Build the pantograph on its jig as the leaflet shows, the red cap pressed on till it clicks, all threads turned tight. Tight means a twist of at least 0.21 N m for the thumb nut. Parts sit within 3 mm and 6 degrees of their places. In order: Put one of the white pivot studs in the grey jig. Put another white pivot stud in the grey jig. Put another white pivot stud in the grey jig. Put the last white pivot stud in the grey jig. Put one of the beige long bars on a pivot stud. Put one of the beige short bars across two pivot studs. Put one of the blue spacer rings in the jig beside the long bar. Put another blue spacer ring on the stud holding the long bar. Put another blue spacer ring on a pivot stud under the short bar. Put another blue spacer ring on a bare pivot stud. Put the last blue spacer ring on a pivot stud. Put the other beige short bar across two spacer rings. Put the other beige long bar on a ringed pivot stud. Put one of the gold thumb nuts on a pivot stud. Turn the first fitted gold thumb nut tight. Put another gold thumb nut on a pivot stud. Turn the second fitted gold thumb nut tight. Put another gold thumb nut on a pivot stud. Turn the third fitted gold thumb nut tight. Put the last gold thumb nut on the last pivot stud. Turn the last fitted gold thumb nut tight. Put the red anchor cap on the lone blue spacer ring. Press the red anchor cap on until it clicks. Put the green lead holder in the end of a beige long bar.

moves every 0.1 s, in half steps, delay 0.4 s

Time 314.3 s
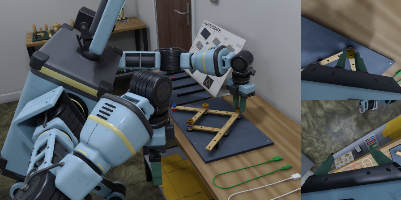C528 R493630401499600499502501600110e442608355 L578672533501600499550499414025e511628572

hold
hold
L502502499500498500510
hold
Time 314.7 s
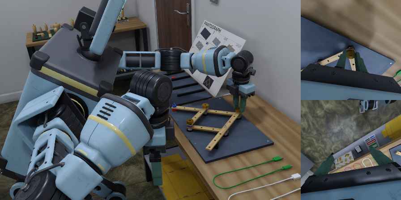C528 R493630401499600499502501600110e442608355 L578672533501600499550499414025e511628572

hold
L500500500500500500500
L498486504
L496464508500498500500
L487456528500488500500
L471466557500476500500
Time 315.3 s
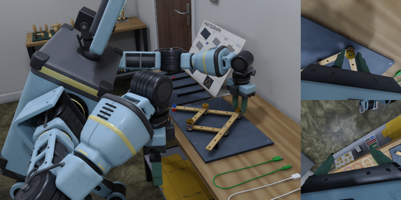C528 R494630401499600500502501600110e442608355 L578673532501600499551499414035e511628572

L460482581500468500500
L457494591500464500500e467506603
L455498592500464500500e463496601
L454498590499464503500
